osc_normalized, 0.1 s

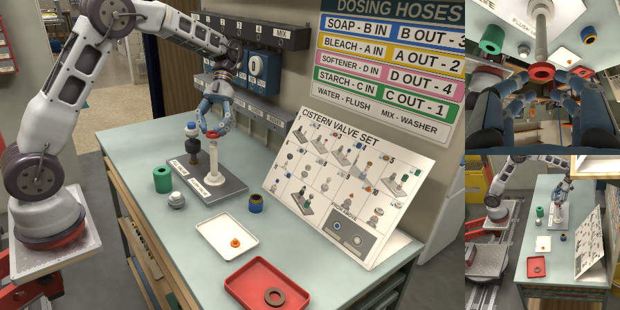R 770 -62 221, -50 -41 -77, 64 -77 0, 39, tips 18 -28 146, 18 27 146, -18 19 145, -18 -19 145. Camera 350 -830 621, 47 73 -49, 84 -54 0

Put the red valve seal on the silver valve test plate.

[0.002, 0.004, -0.037, 0.000, 0.000, 0.000, 0.62, 0.000, 0.000, 0.000, 0.000, 0.000, 0.000, 0.000, 0.000, 0.000, 0.000, 0.000, 0.000]
